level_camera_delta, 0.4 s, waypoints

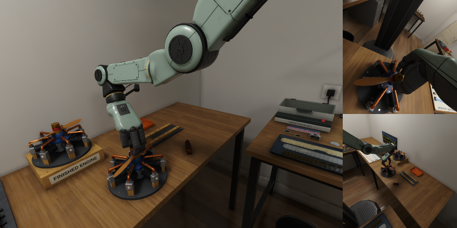R -151 339 546, -5 100 5, 56 7 -83, 35, tips 19 29 149, 31 83 150, 8 83 149, -13 48 80. Base. Camera 475, -2 38 93, 100 5 0

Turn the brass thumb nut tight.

R501500500500480499501t500499500i500500500r500500500 B500500500
